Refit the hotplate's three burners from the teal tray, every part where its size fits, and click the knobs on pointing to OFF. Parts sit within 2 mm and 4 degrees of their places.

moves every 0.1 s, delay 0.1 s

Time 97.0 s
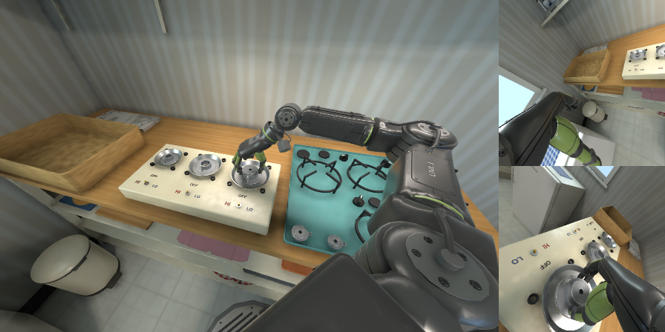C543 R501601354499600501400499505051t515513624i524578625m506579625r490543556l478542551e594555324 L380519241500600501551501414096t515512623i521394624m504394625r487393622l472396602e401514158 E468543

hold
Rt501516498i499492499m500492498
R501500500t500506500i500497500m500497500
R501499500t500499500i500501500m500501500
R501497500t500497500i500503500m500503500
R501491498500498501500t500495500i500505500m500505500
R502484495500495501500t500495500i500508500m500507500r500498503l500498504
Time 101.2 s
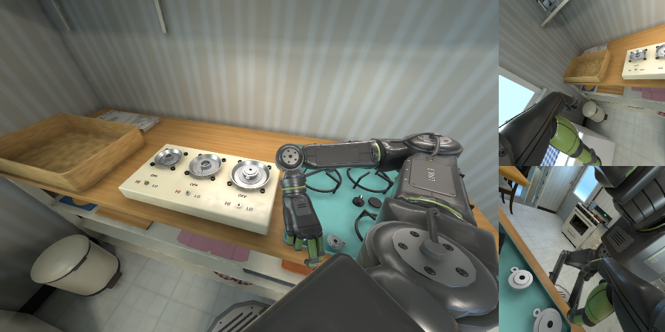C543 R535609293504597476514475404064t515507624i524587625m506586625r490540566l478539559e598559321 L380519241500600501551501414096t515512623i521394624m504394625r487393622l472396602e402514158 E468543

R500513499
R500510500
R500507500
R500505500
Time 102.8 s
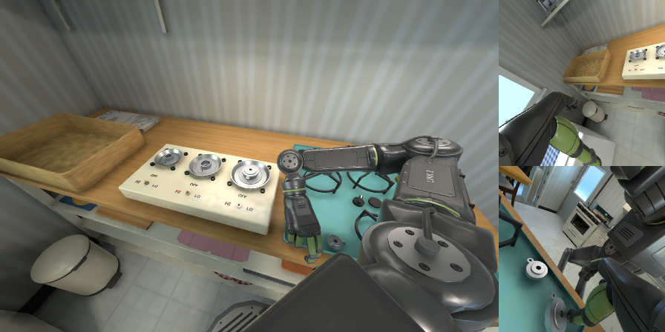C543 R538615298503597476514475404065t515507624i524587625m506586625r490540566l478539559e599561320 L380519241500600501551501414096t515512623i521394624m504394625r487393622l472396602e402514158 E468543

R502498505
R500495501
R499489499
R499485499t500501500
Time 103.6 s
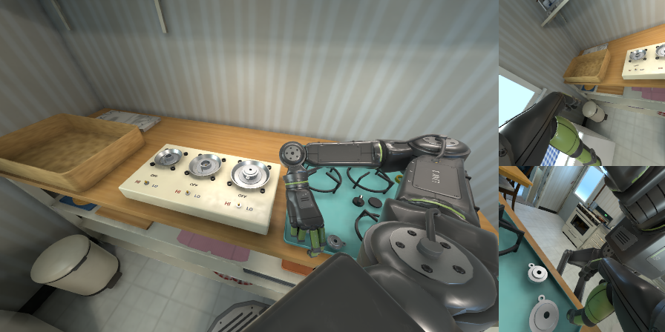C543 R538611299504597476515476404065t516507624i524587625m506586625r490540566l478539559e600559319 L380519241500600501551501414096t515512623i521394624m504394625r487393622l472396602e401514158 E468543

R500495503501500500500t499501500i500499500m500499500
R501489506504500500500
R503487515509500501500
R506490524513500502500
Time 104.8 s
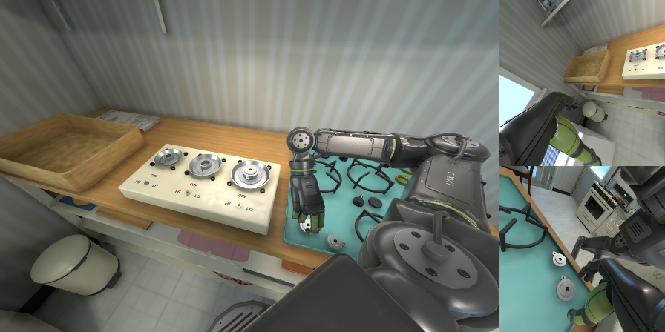C543 R541609313501600500515500401063t515507624i524586625m506586625r490540566l478539559e603557316 L380519241500600501551501414096t515512623i521394624m504394625r487393622l472396602e402514158 E468543

R502500500500504500500
R505499499500509500500
R507499498500513500500
R508499498500515500500
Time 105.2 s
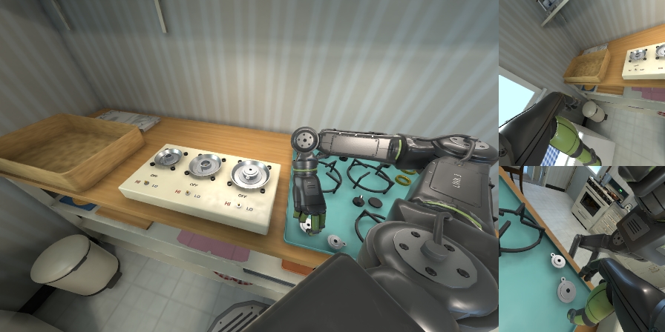C543 R543609313501600500506500400063t515507624i524586625m506586625r490540566l478539559e605556314 L380519241500600501551501414096t515512623i521394624m504394625r487393622l472396602e402514158 E468543

R507500499500513501500
R505500499500508500500
R502499500500504500500
hold
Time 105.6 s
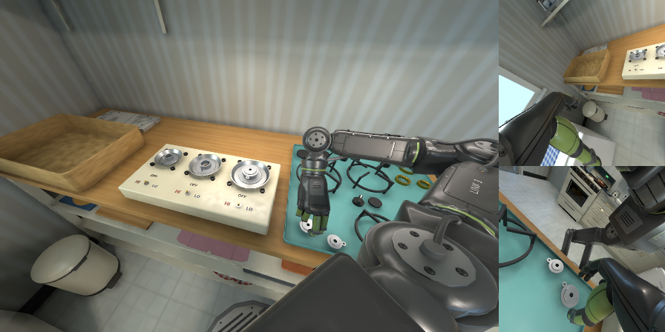C543 R545609312500600500490500400063t515507624i524586625m506586625r490540566l478539559e610555307 L380519241500600501551501414096t515512623i521394624m504394625r487393622l472396602e401514158 E468543

hold
hold
R500508500
R500516501t500506500i499497500m500497500r500500499
R500518501t500501500i500499500m500499500r500501500
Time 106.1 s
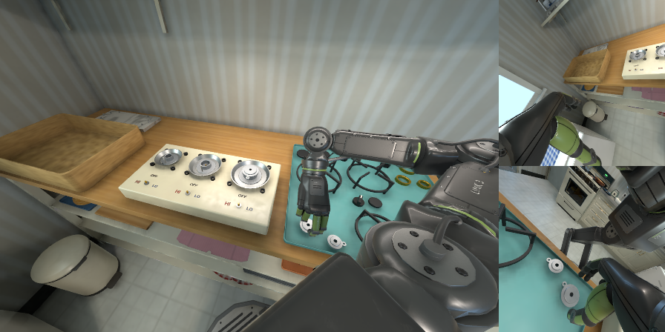C543 R545610313500600500489500401063t515507624i524586625m506586625r490540566l478539559e610555307 L380519241500600501551501414096t515512623i521394624m504394625r487393622l472396602e401514158 E468543

R500516501t501508500i499495500m500496499r500500499
R500512500t500499500i500501500m500501500r500500501
R500509500i500501500m500501500
R499505500i500502500
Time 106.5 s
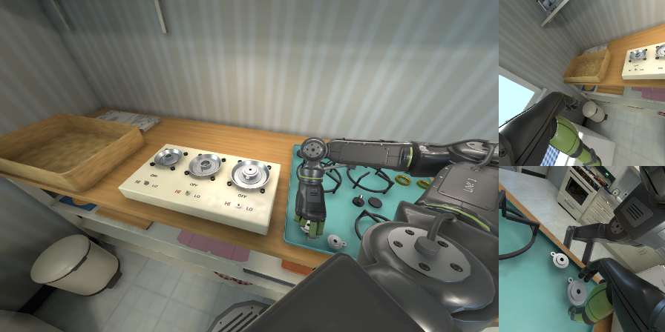C543 R545617313500600500490500401055t515513624i523582625m506583625r490540566l478539559e609556308 L380519241500600501551501414096t515512623i521394624m504394625r487393622l472396602e401514158 E468543

R500502500t500498500
R500501500
hold
hold
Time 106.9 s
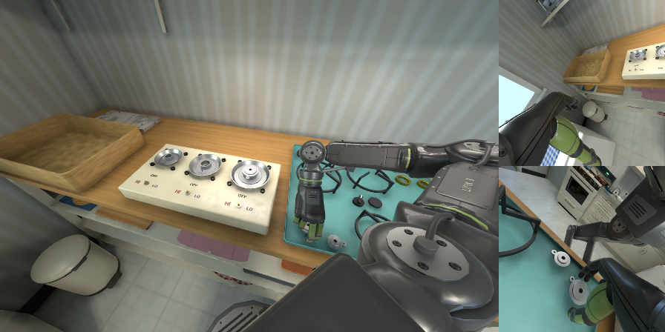C543 R545619313500600500490500401060t515510624i523584625m506584625r490540566l478539559e609556308 L380519241500600501551501414096t515512623i521394624m504394625r487393622l472396602e401514158 E468543

hold
Rt500505500i500495500m500495500
hold
Ri500495500m500495500
Rt500504500i500495500m500495500
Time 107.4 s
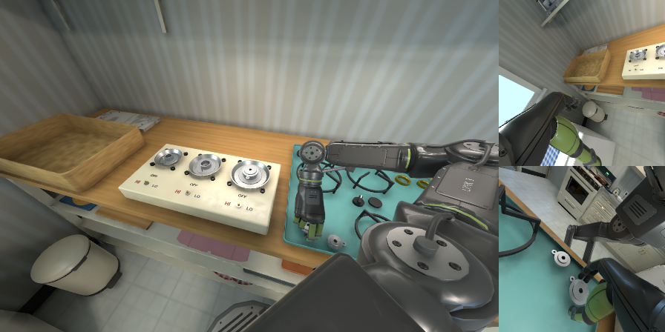C543 R545619313500600500490500401052t515513625i523580625m506580625r490540566l478539559e609556308 L380519241500600501551501414096t515512623i521394624m504394625r487393622l472396602e401514158 E468543

Rt500504500i500495500m500495500
Rt500504500i500495500m500495500
Rt500499500i500495500m500495500
Rt500503500i500498500m500499500r500500499
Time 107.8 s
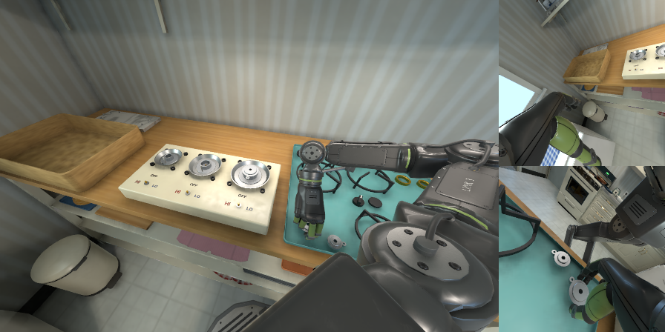C543 R545619313500600500490500401045t515516625i524576626m506575625r490540566l478539559e609556308 L380519241500600501551501414096t515512623i521394624m504394625r487393622l472396602e401514158 E468543

Rt501512498i500496499m500496499r500500497l501500499
Rt502521496i499493499m500494498l501500497
Rt502522495i499492498m500492497r500500497
Rt501521496i499489498m500489497r500500497
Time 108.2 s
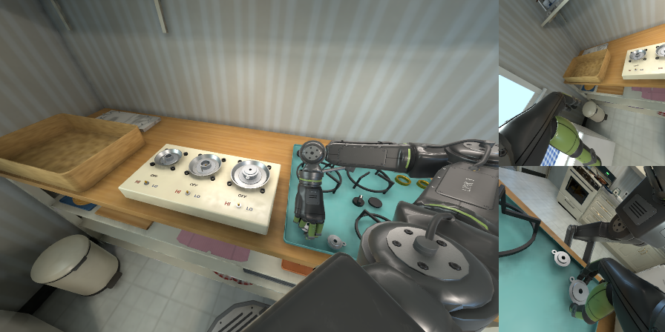C543 R545619313500600500490500401042t515518624i524575625m506575625r490540564l479539557e609556308 L380519241500600501551501414096t515512623i521394624m504394625r487393622l472396602e401514158 E468543

Ri499488498r500500497l500500498
Rr500500497l500500498
Rr500500497l500501498
R499495501
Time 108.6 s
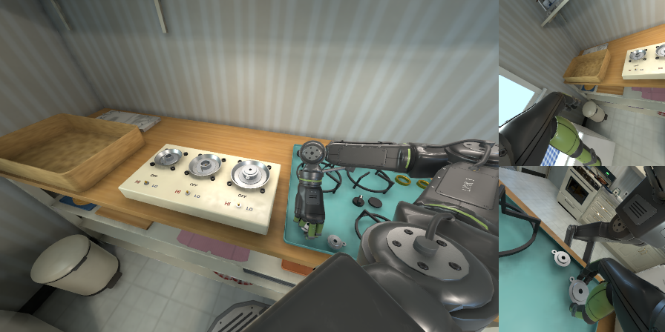C543 R545619313500600500490500401042t515518624i524574625m506574625r491540560l479539555e609556308 L380519241500600501551501414096t515512623i521394624m504394625r487393622l472396602e401514158 E468543

R498486501r500501497l500501498
R491473506500504500500
R480460513500511500500
R469455519500515500500r499501499l500501498
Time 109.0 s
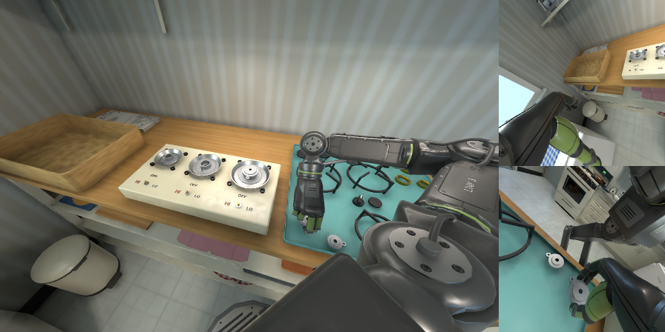C543 R542611315500600500485500401042t515518624i524574625m506574625r491541557l479541552e609556308 L380519241500600501551501414096t515512623i521394624m504394625r487393622l472396602e401514158 E468543

R461457525500518500500e478497526 Le500501500
R454463529500520500500
R449471531500521500500r500502499
R447480532500521500500
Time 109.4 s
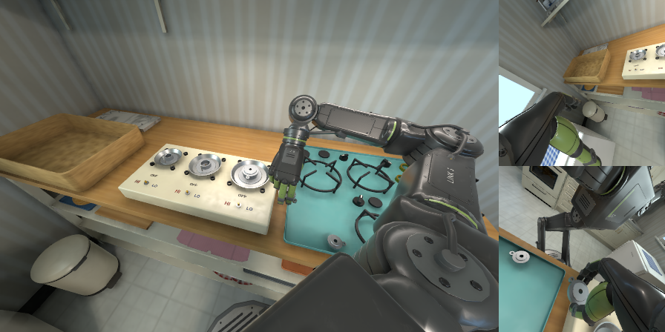C543 R525593326500600500458500409041t515518624i524574625m506574625r490541557l478542551e600554319 L380518241500600501551501414096t515512623i521394624m504394625r487393622l472396602e401513158 E468543

R445488534500521500500
R444494535501522500500e461494524
R444498535501522500500
R445501534501522500500
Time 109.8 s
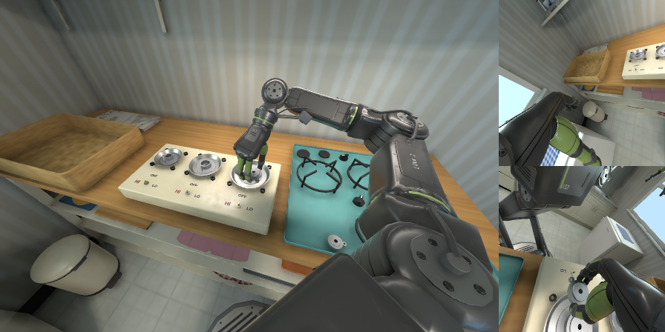C543 R501588341500600499431500428041t515518624i524574625m506574625r490543556l478542551e584553331 L380518241500600501551501414096t515512623i521394624m504394625r487393622l472396602e402513158 E468543

R445504534501522500500
R445505534501521500500e458496513
R445507534501522500500
R450508532502520500500
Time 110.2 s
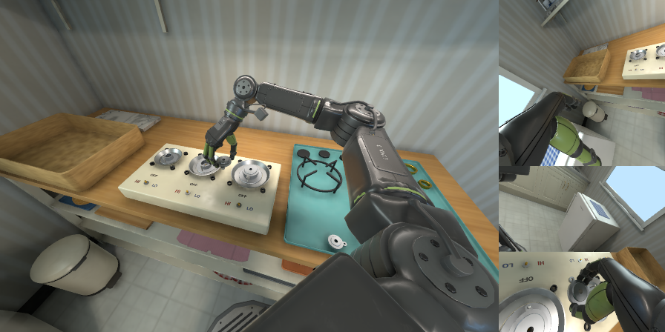C543 R477589355501600498412500453041t515518624i524574625m506574625r490543556l478542551e565551338 L380518241500600501551501414096t515512623i521394624m504394625r487393622l472396602e402513158 E468543

R457509527502517500500
R471510519502512501500
R485511510501507501500
R496509504
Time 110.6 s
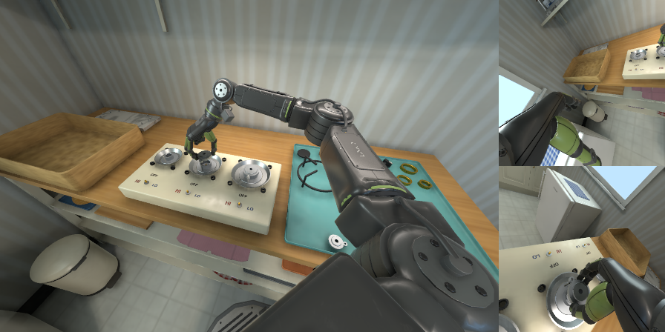C543 R460592366501600499403500474041t515518624i524574625m506574625r490543556l478542551e550551341 L380518241500600501551501414096t515512623i521394624m504394625r487393622l472396602e402513158 E468543

hold
hold
R501500500501500500500
hold
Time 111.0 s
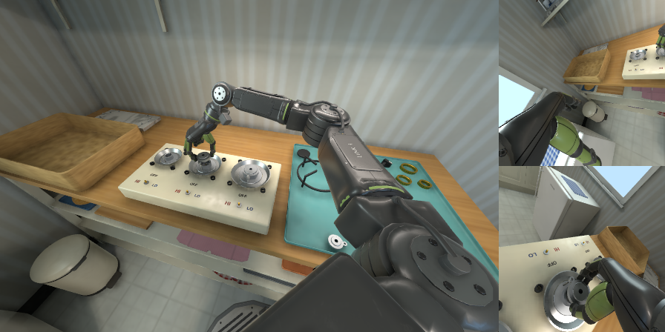C543 R459594366500600499403500475041t515518624i524574625m506574625r490543556l478542551e548552341 L380518241500600501551501414096t515512623i521394624m504394625r487393622l472396602e402513158 E468543

hold
hold
R502498499
R503498499
hold
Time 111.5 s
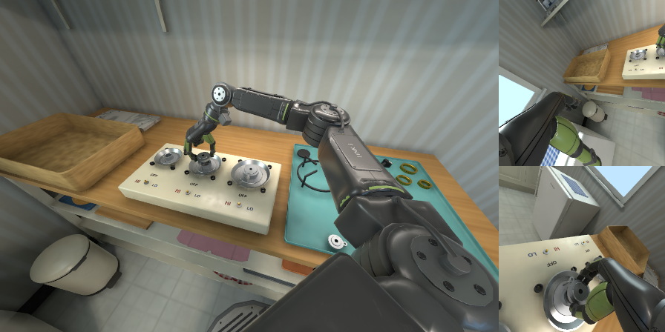C543 R459594366500600500403500475041t515518624i524574625m506574625r490543556l478542551e548552341 L380518241500600501551501414096t515512623i521394624m504394625r487393622l472396602e402513158 E468543

hold
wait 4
R501501499499501501500
R501503499499501502500
R502504500
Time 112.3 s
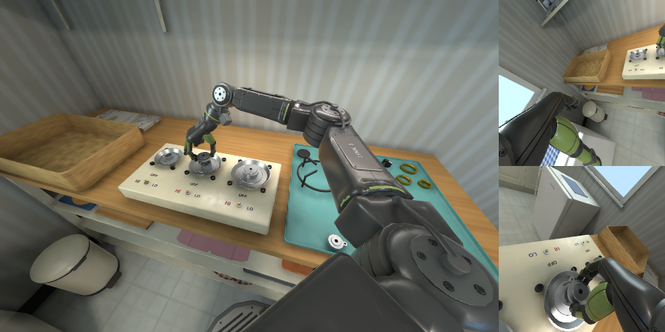C543 R460595366500600499403500476041t515518624i524574625m506574625r490543556l478542551e549552341 L380518241500600501551501414096t515512623i521394624m504394625r487393622l472396602e402513158 E468543

R502504500
R501505500
R501505499
R501506499e501500500
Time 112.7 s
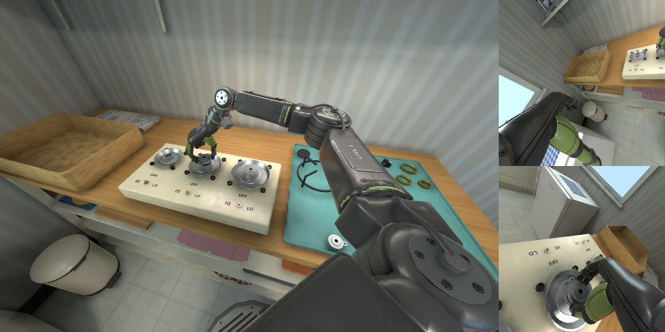C543 R460597367499600499403498476041t515518624i524574625m506574625r490543556l478542551e549554341 L380518241500600501551501414096t515512623i521394624m504394625r487393622l472396602e402513158 E468543

R501506499
R501504500
R501503500
hold
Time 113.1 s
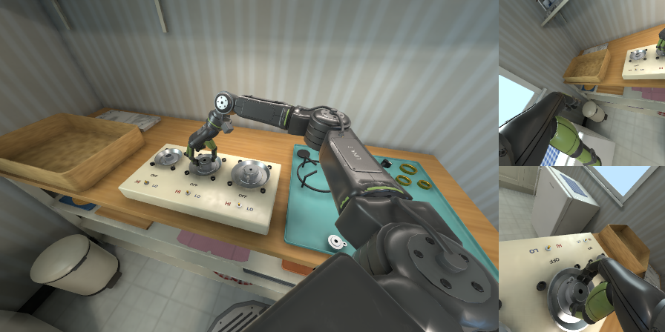C543 R460600366499600499403498476041t515518624i524574625m506574625r490543556l478542551e550555341 L380519241500600501551501414096t515512623i521394624m504394625r487393622l472396602e402513158 E468543

R501500499
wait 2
Rt501511499i499494499m500495499
R501499499t501500500i500499500m500499500
R501498499t500498500i500502500m500502500
R502497499t500496500i500505500m500504500
R504491498t500495500i500508500m500508500r500499502l500499501
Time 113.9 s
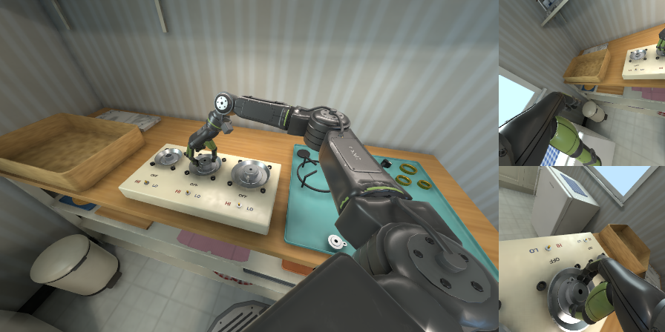C543 R460600366499600499403499476045t515515625i524575625m506575625r490543556l478542551e549555341 L380519241500600501551501414096t515512623i521394624m504394625r487393622l472396602e402513158 E468543

R510484493500498501500i500506500r500500504l501498505
R525481481500494502500t500498500i500503500m500504500r500499503l500499504
R539483469499491503500r500498506l501498504
R548486462498489503500t500501500r500498505l500499504e553498488
